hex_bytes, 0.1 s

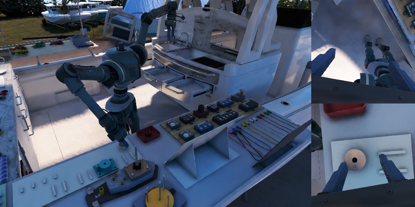R -194 791 903, 31 92 25, 65 -1 -76, 66. L 115 330 1574, 0 100 0, -31 0 -95, 110. Base. Camera 865, 0 51 86, 100 0 0

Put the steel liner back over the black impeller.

81D7AC83784C81B76A664800800800800800800000800800800
